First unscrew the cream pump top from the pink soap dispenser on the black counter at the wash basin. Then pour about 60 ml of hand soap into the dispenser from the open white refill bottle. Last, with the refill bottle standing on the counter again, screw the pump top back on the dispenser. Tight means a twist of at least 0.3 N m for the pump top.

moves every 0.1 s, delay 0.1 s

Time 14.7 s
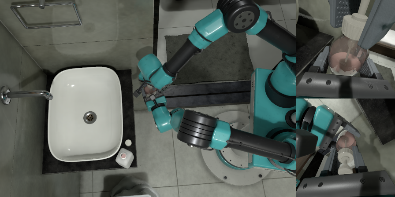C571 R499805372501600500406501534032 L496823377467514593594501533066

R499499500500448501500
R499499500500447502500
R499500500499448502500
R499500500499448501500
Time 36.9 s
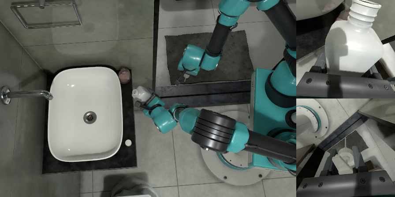C571 R543819391500600500409500542033 L490814364456544578567458561064

L500505548504510489500
L501505547504509489500
L500504541504508488500
L499501533503507487500
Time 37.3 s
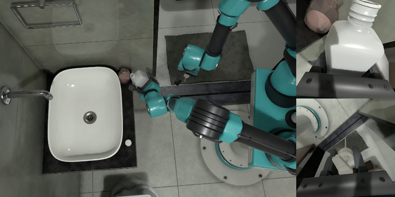C571 R543819391500600500409500542033 L491817387477545586566442548064

L498499521502505487500
L498496512501503486500
L499494505501501485500
L500493501500501484500
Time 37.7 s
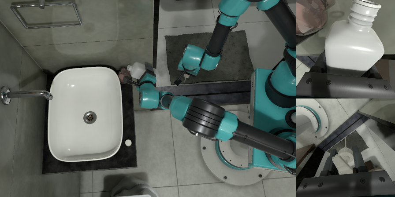C571 R543819391500600500409500542033 L490816396491546588555428543064

L500492499500501484500
L500491498500500484500
L501491499500500484500
L502491500500500485500
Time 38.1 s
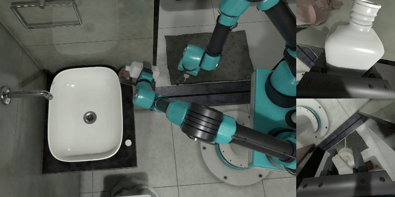C571 R543819391500600500409500542033 L490812396503548588537418543064

L501491499500500486500
L500492499500500488500
L500494500500500491500
L501496501500500494500
